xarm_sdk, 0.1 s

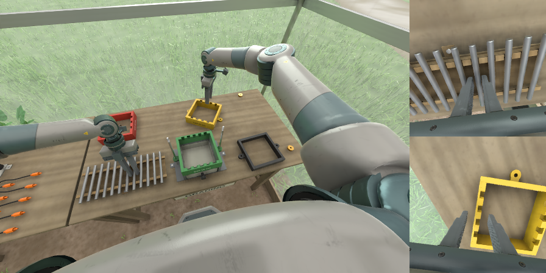R 790 -213 73, 0 0 -100, -83 56 0, 46. L 431 252 26, -35 -1 -94, 0 -100 1, 19. Base. Camera 127 -17 657, 55 -14 -82, -25 -97 0
right.set_servo_cartesian([790.1, -213.4, 73.5, -179.9, 0.1, -123.8])
right.set_gripper_position(306)
left.set_servo_cartesian([430.9, 252.3, 25.6, 179.6, 20.2, 0.1])
left.set_gripper_position(125)
base.move(0.0, 0.0, 0.0)

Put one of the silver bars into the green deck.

right.set_servo_cartesian([790.3, -213.7, 73.2, -179.9, 0.2, -123.8])
left.set_servo_cartesian([431.5, 250.7, 25.5, 179.6, 20.1, 0.2])
base.move(0.0, -0.1, 0.0)
